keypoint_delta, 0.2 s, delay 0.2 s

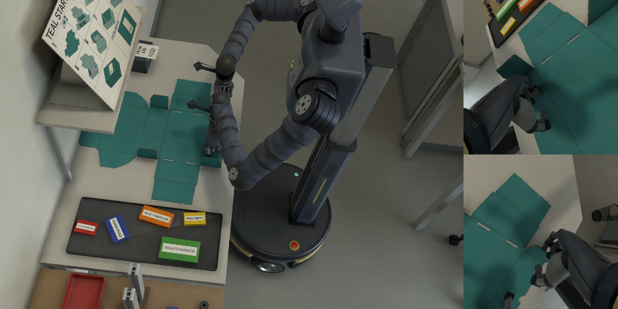R 88 1468 1189, -5 86 -51, 9 52 85, 21, tips 17 21 106, 17 70 107, 6 44 74, -10 40 66, -21 39 59. L 70 1524 1036, 2 96 29, 9 -29 95, 22, tips 17 -21 106, 17 -73 108, 6 -43 74, -10 -40 66, -22 -40 59. Base. Camera 1531, 8 83 55, 99 -10 0

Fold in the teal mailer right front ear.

R499500500500499497501503505t500500500i499502500m500500500r500500500l499500499 L500507501504496509503500501t500501500i499500502m500500500r500500500l500500500 B500500500
